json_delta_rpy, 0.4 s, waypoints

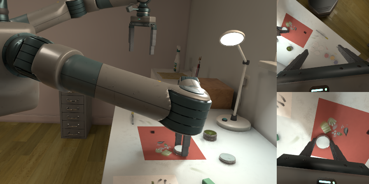R 523 -467 19, 0 0 -100, 58 82 0, 61. L 668 -92 358, 0 0 -100, 0 100 0, 128. Camera -227 -903 494, 71 65 -28, 68 -73 5

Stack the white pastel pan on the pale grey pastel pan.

{"right": {"position": {"x": 24.2, "y": -44.2, "z": 40.4}, "grip": 0.44}, "left": {"position": {"x": -0.4, "y": -0.1, "z": 0.2}, "rotation": {"roll": -0.1, "pitch": -0.1, "yaw": 0.0}}}
